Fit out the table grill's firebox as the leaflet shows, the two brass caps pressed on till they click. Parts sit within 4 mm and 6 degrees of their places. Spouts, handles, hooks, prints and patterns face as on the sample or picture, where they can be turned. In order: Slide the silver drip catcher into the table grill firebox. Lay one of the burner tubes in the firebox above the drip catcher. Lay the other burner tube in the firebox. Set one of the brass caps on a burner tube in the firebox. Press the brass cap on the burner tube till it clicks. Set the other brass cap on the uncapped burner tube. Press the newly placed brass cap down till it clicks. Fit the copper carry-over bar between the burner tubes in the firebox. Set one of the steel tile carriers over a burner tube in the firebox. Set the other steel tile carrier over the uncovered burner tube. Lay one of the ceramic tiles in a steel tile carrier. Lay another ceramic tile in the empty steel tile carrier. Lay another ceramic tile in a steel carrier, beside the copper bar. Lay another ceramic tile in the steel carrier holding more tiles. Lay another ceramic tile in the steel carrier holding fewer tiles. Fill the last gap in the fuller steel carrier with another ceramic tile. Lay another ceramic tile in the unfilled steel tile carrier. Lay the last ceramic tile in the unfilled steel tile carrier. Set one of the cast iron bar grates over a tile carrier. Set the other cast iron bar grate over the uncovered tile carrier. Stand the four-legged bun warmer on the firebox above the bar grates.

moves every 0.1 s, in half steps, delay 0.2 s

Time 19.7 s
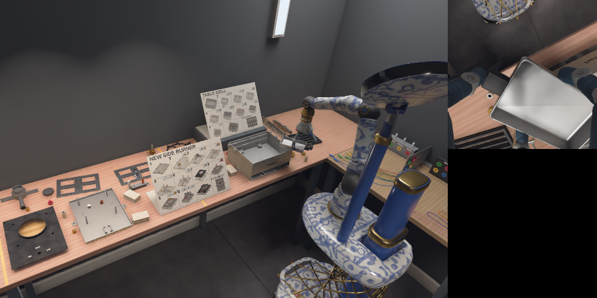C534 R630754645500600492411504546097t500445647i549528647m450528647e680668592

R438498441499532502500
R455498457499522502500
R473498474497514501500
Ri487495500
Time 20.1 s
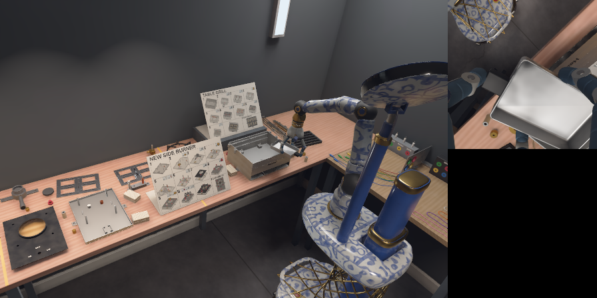C534 R614754630497600491428504569097t500445647i549528647m450529647e673664585

hold
hold
R500500500501500503500
hold
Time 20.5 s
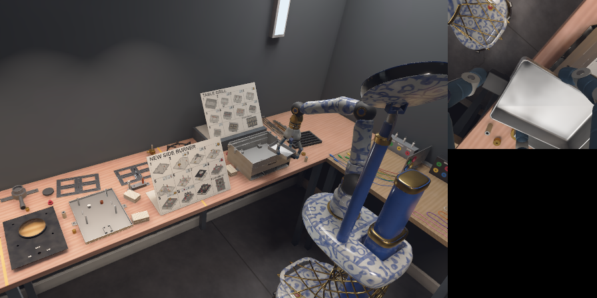C534 R611753627496599490432505573097t500445647i549528647m450529647e672664584

R500498500
R502500488
R506502468
R514506441
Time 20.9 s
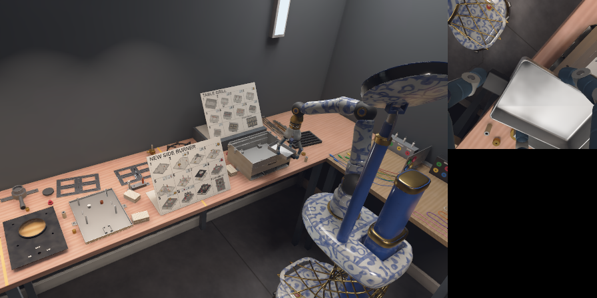C534 R611754627495599491432504573097t500445647i549528647m450529647e672664584

R517510417499498502500
R514534422
R507572449498502499500e493498496
R500596481498504499500e509514568
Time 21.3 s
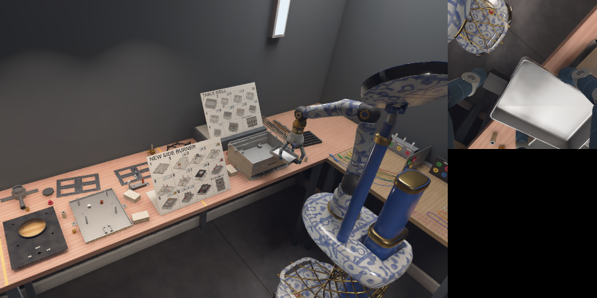C534 R613755615495599491432503573097t500445647i549528647m449529647e671660570

R494604500499504502500e508528602
R492598506e499536603
R492584506500502500500e496540592
R493564508e498538575
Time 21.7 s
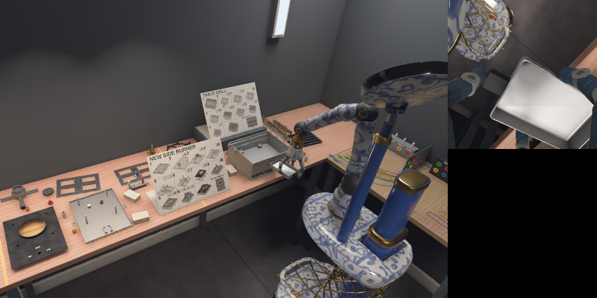C534 R613774609495599490433504575097t500445647i549528647m449529647e671662580

R494542513e502532558
R492524516e504524539
R492508518e506516525
R497500516e508510513
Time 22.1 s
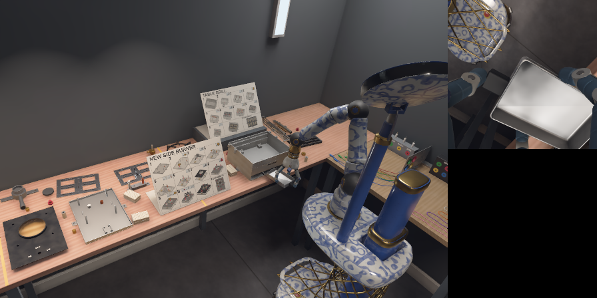C534 R612789611495599489434505575097t500445647i549528647m449529647e670671597

R504498514502502501500e508504507
R500498513501504503500
R490498511502508501500
R482500511500512500500e495512515
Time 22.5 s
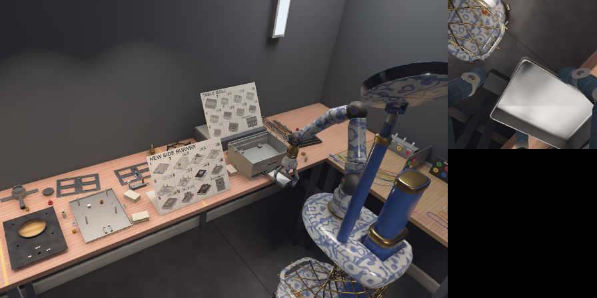C534 R611790614495599490435504575097t500445647i549528647m449529647e671673602

R477500513500512500500e495516521
R473500516500512500500e490518522
R470500519502512501500e492522525
R471502522502508501500e494522525
